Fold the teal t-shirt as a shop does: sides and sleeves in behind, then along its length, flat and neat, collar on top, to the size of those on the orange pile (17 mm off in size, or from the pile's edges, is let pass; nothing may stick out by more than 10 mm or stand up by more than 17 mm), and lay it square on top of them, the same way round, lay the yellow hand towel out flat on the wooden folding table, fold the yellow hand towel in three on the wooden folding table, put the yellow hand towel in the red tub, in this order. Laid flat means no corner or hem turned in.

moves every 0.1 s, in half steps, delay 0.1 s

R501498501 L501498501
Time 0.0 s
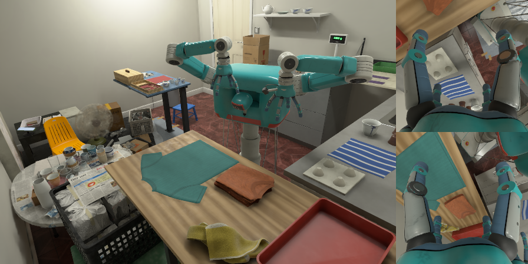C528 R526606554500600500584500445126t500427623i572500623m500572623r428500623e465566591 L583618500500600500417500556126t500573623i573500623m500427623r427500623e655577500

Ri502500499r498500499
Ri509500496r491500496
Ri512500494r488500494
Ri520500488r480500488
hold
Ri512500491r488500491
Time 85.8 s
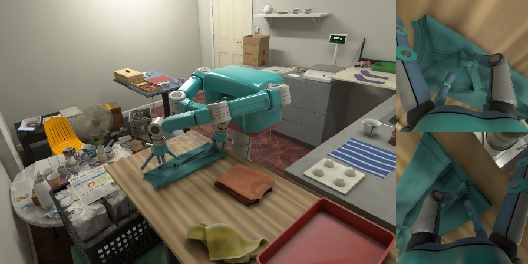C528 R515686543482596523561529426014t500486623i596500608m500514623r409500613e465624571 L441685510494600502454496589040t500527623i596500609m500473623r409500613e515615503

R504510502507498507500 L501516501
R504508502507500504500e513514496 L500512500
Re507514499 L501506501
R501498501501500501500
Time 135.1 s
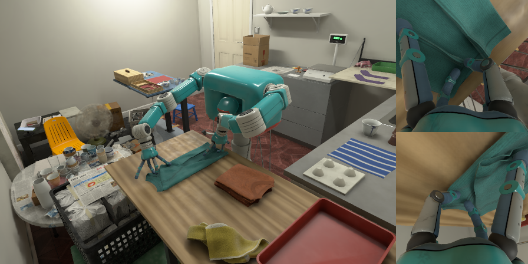C528 R434688500522591465560459431013t500487623i591500613m500514623r404500608e446631587 L512689547478594527440465572014t500513623i590500614m500486623r410500614e543612467

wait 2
L500500500
hold
L500500500
Rt500492502
hold
R501504501t500488502m500504500 L500498500499500499500t500505500m500495501
R500498503t500483502m500508500 L500494500t500508500m500490501
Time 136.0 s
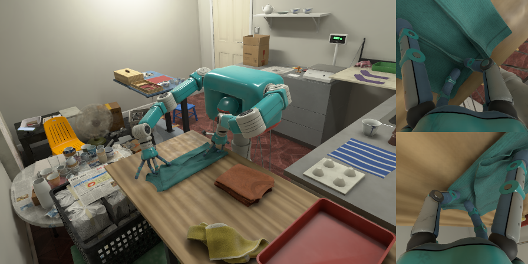C528 R434689500522591465560459431014t500487622i591500613m500514623r404500608e446631587 L511689547478594527440465572014t500513623i590500614m500486623r410500614e543613467

R500490503503500500500t500482502 L500490500m500489500
R498484504t500484502 L500488500499500499500m500490500
R501482504503500503500t500489502 L500486500m500493500
R500478506503500503500t500495501 L500484500497500500500m500499500
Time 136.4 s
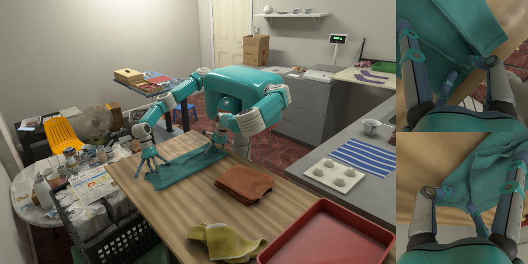C528 R434686500522592467560460430036t500471624i591500613m500521623r404500608e445630587 L511688546479594526440467573031t500521623i590500614m500476623r410500614e543610468

R501474504504500502500t500500501 L503482500497500500500m500502500e496480504
R505472506504500502500t500508499 L504482499499500499500m500503500
R509472513504500502500t500510499 L503482497497500497500m500503500
R515472527504500502500 L503482497497500497500
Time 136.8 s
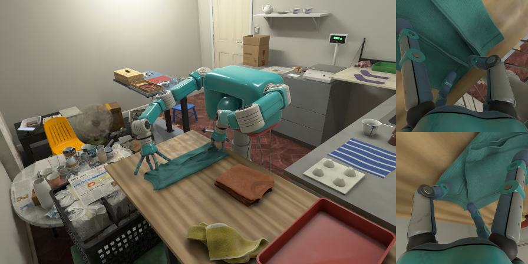C528 R435682502520593469561464429036t500472624i591500613m500522623r404500608e443627588 L512684546480595524440469573031t500521623i590500614m500477623r410500614e542606468

R523472539506500503500e462484547 L504480496497500497500
R531472553506500503500 L509478492496500496500
R539468562507500502500 L513476485494500497500
R546470572507500502500 L518476481494500497500
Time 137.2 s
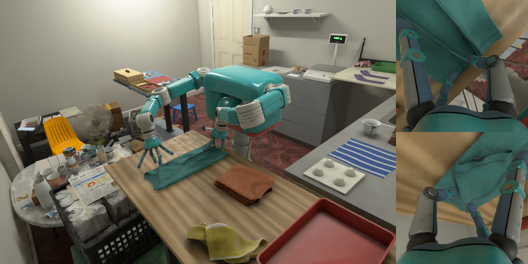C528 R439677509518594472561467428030t500478623i591500613m500522623r404500608e437624596 L512681544482596522439472574030t500521623i590500614m500478623r410500614e543603468

R551472578507500502500 L521476478493500496500
R555474583507500502500 L523478478495502494500
R555478583506500500500e474482557 L522478480496500496500
R552482580507500502500 L520482481496500496500
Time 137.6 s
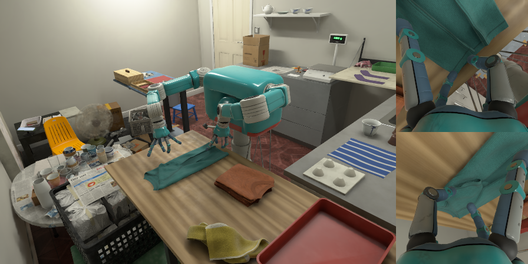C528 R450671528516596477561472426030t500478623i591500613m500522623r404500608e428621613 L517676539486597518438477575029t500521623i590500614m500479623r410500614e549596466

R550486574507500502500 L519484482493500496500
R547492565507498502500 L513488488493500496500e506478500
R545496557504498502500 L509492495496500496500
R546500550504500502500 L503496497497500497500
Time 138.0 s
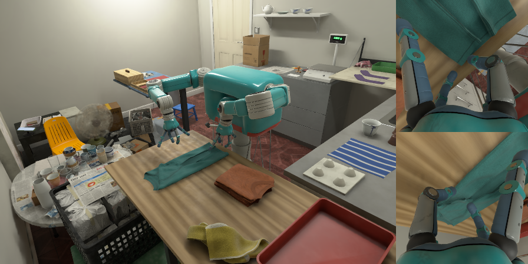C528 R460669542515597482562476425030t500478623i591500613m500522623r404500608e425619620 L520674536488598514438482576029t500521623i590500614m500479623r410500614e551593465

R551502546504500502500
R554502540504500502500 L501498501499500499500
R555504536503500503500 L503500503
R557506532503500503500 L501500504497500500500
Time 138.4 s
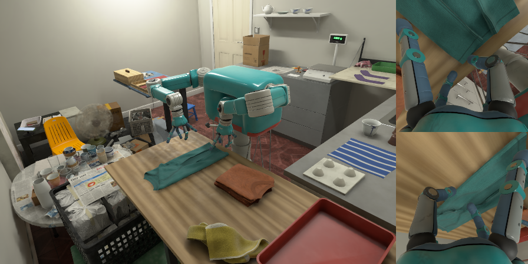C528 R471670553513598484562479424030t500478623i591500613m500522623r404500608e425619622 L520673535490599513437484576029t500521623i590500614m500479623r410500614e550592466

R558508527503500503500 L503502503
R557510523504500502500 L503502503499500499500
R556510522504500502500 L503504503
R553510519503498503500 L501504504
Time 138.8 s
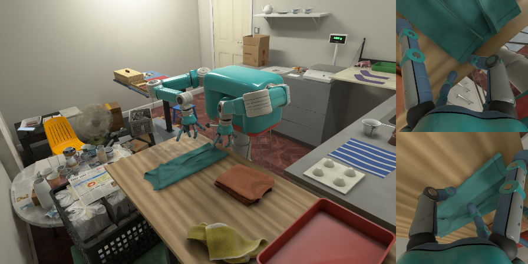C528 R483673559511598487562483424030t500478623i591500613m500522623r404500608e427621617 L521674536491599511437485576029t500521623i590500614m500479623r410500614e548593467

R550512516 L503504506
R546514514501500501500 L503504506499500499500
R542512513503500500500 L501506504
R536510510503500500500 L501506504
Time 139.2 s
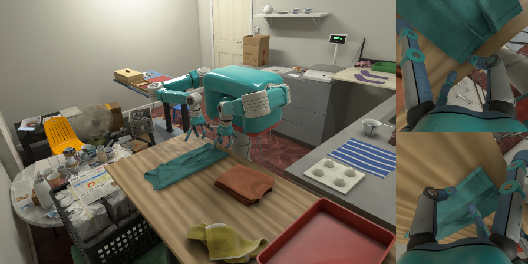C528 R494676562510599488563485424030t500478623i591500613m500522623r404500608e429624610 L521676537492599511437486577029t500521623i590500614m500479623r410500614e547594468

R532510508501500501500 L501504504499500501500
R520506506 L501502504
hold
R501498501
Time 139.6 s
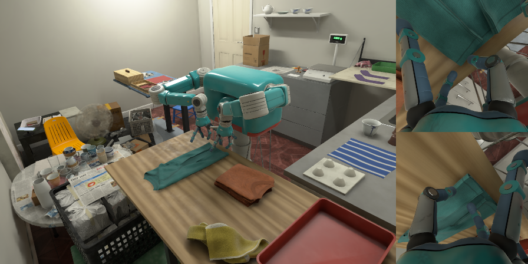C528 R499678564509599489563486424030t500478623i591500613m500522623r404500608e431626607 L521677537491599510437487577029t500521623i590500614m500479623r410500614e545595468

hold
hold
R504504499501500501500 L501504501499500499500
R507510499503500503500 L501512501
R507516499503500503500 L500518500497500497500
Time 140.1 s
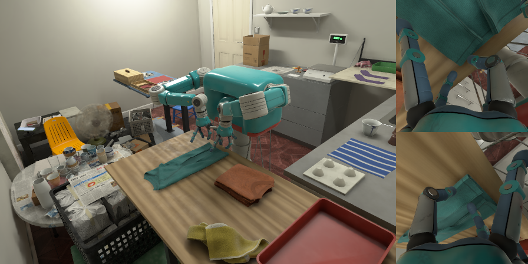C528 R499678563509599490563486423030t500478623i591500613m500522623r404500608e432626606 L521678537492599510437487577029t500521623i590500614m500479623r410500614e545595468

R509518497504500504500 L501520501496500496500
R511520498504500504500 L501524501494500497500
R511522498504500504500 L501524501496500498500
R511522498506500503500 L501524501497500497500
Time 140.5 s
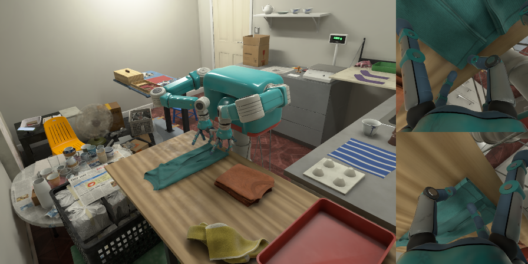C528 R501683563506600492563490423030t500478623i591500613m500522623r404500608e434628602 L521683537494600507437491577029t500521623i590500614m500479623r410500614e542599470

R509520497506500503500 L501522501497500497500e484512512
R509516497503500503500 L501518501496500498500e484508512
R507512499 L499514501496500498500
R506506500501500501500 L501508501
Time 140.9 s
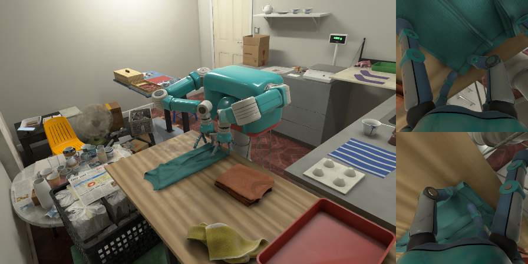C528 R502687562504600496563494423030t500478623i591500613m500522623r404500608e437631599 L521688537496600505437494577029t500521623i590500614m500479623r410500614e539602472

hold
hold
hold
hold
hold
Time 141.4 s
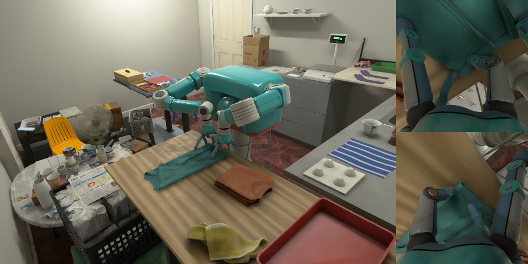C528 R503689562503600497563495423030t500478623i591500613m500522623r404500608e437631598 L521689537497600504437495577029t500521623i590500614m500479623r410500614e538603472

R500500500 L500500500
R500504500 L500502500
R501506501 L501504501
R501504501 L501504501
L501502501
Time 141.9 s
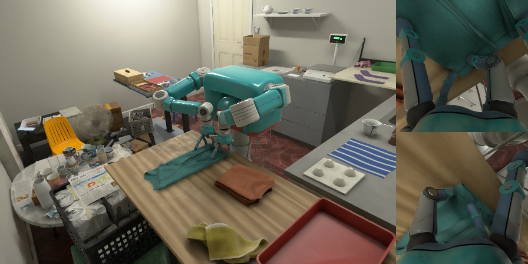C528 R503690562503600497563495423030t500478623i591500613m500522623r404500608e437632598 L521690537497600504437495577029t500521623i590500614m500479623r410500614e538603472

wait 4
Lt500501500
hold
L501498501
hold
hold
R501500501 L501500501t500500501
R501502501 L501502501
R501502501
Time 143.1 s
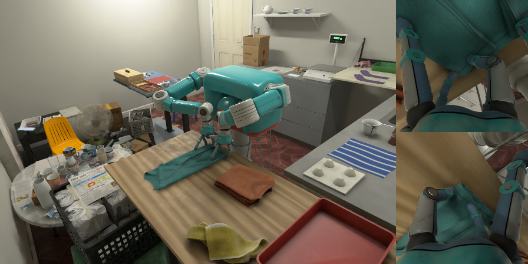C528 R503690562503600496563495423030t500478623i591500613m500522623r404500608e437632599 L521691537497600504437495577030t500522623i590500614m500479623r410500614e538604472

hold
Rm500501501
Lt500501500
Rt500505500i506500495m500497501 Lt500496500i506500494m500503500r494500495
R503500500m500496501 L500500503t500495500m500504500
R503500497t500506500m500495500 L498500504t500495500m500504500
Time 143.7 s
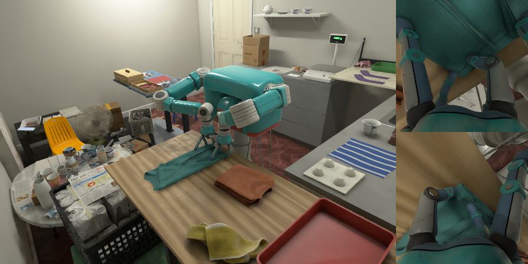C528 R503690562503600496563495423025t500481623i594500611m500520623r404500608e437632598 L521691538496600504437494577025t500519623i591500613m500480623r407500611e538604472

R503502497t500506500m500494500 L498500504t500494500m500505500
R503502497t500506500m500494500 L498500504t500495500m500505500
R504502499t500506500m500495500 L498500504t500495500m500505500
R504502499t500506500m500495500 L500500503t500494500m500505500
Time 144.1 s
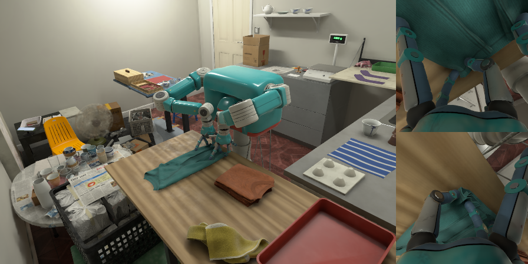C528 R504690561504600496563495423014t500488624i596500608m500515623r404500608e438632598 L520691539496600504437494577016t500514624i592500612m500485623r404500609e537604473

R503502497t500506500m500494500 L500500503t500494500m500505500
R503502497t500506499 L498500504t500494500m500506500
R504502499t500507499m500499500 L498502504t500499499m500506499
R504502499t500507499m500501500 L500502503m500507499
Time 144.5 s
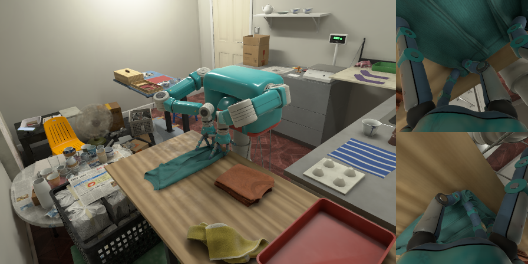C528 R504690560503600496563495423006t500492624i596500608m500512624r404500608e439632597 L519690540496600504437494577008t500509624i592500612m500488625r404500609e536604474

Rt500507496m500491496r500500501 Lm500508499
Rt500517488i497500502m500475485r502500502 Lm500508499
Rt500525479i495500504m500464471r505500504 Lm500507500
Rt500527477i495500505m500463467r505500504 Lt500488494i503500497m500518489r501500501
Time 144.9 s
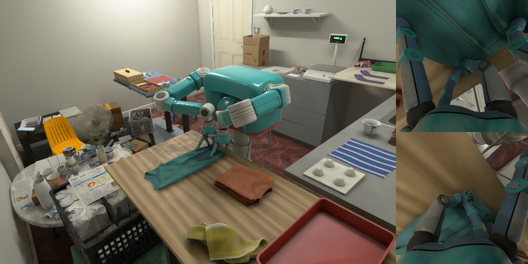C528 R505690560503600496563495423002t500494623i594500611m500510622r406500610e439633596 L519690540497600504437495577006t500511624i592500612m500492625r404500609e536604474

Ri495500504r505500504 Lt500477486i501500500m500531475r503500503
Ri495500504r505500504 Lt500470478i498500502m500538461r506500505
Ri493500505r505500504 Li496500503r507500505
Rr506500504 Lt500473479i495500504r506500504
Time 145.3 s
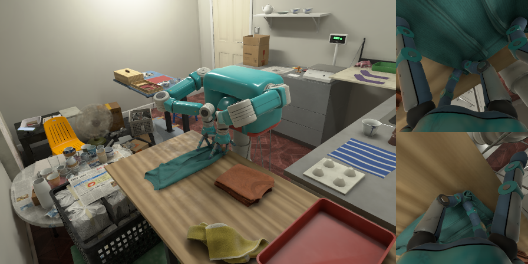C528 R505690560503600496563495423001t500495623i586500617m500509622r411500614e439633596 L519691540497600504437495577002t500508623i591500613m500493624r409500613e536605474

Rr506500504 Li495500504r505500504
R500500500r506500504 Li495500503r506500504
R500492500r506500503 L500492500i497500502
R500482500499500499500r506500503 L500482500501500501500
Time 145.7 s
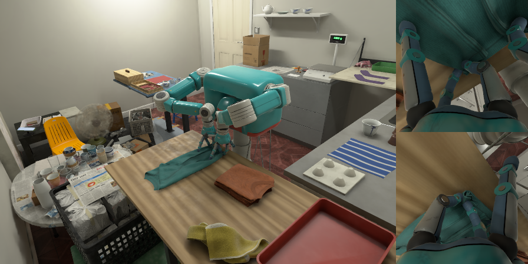C528 R504690560503600496563495423001t500495623i582500619m500509622r417500618e439633596 L519691540497600504437495577002t500508623i585500617m500493624r414500617e536605474

R499472499496500498500 L499472499503500503500i497500502r504500502
R497464497494500497500r505500502 L497464497504500502500r504500502
R496460496496500496500 L493460496504500502500r504500502
R495460494496500496500 L492460494503500503500r504500502
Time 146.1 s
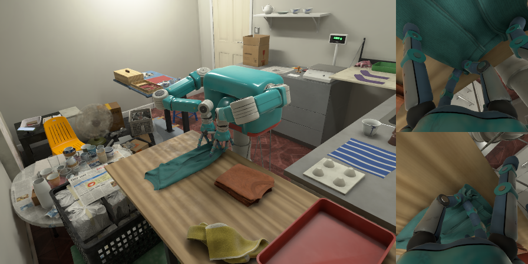C528 R504684559505600494563492423001t500495623i582500619m500509622r423500621e438630597 L519685539495600506437492577001t500508623i583500619m500493624r419500620e538601472

R492460491 L489460491503500503500r504500502
R486460488496500498500 L486460488504500504500
R482462487497500497500 L485462487r503500501
R482466487497500497500 L482466487503500503500e522474491
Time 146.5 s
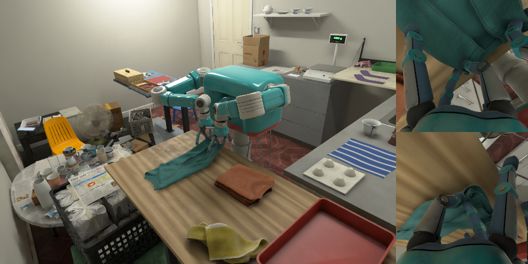C528 R501676557507599491563489423001t500495623i582500619m500509622r425500622e435625599 L516676537493599509437489577001t500508623i582500619m500493624r423500621e543595470

R482470487 L482472487e517476495
R485476487499500499500 L486478488503500500500
R490486493499500499500 L493486493503500500500
hold
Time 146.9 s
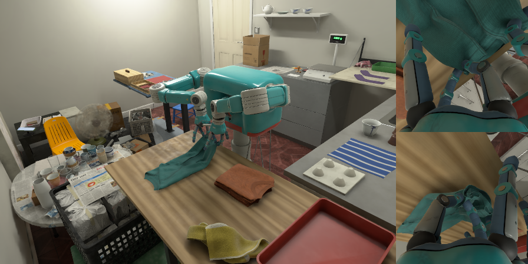C528 R498671554509599490563487423001t500495623i582500619m500509622r425500622e433621601 L512671534492599511437487577001t500508623i582500619m500493624r425500622e547591468

R501496501
hold
hold
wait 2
R493488496 L495486494
